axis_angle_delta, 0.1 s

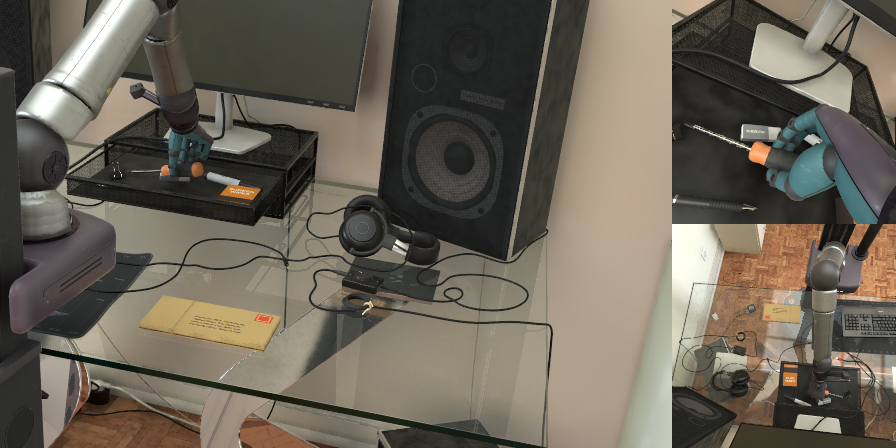R 681 73 110, 0 18 -98, 100 -4 0, 22, tips 17 26 124, 24 62 125, 7 64 125, -10 43 56, -22 42 51. Camera -993 -785 796, 88 26 -39, 32 -94 9

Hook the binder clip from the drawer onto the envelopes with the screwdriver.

position: 0.1 0.2 -1.0; rotation: -0.07 0.11 0.99 0.5; gripper: 0.8; thumb: 0.2 2.8 -0.9; index: -0.3 -1.4 -0.5; middle: -0.1 -1.4 -0.6; ring: 0.0 -0.1 0.0; little: 0.1 -0.1 0.1
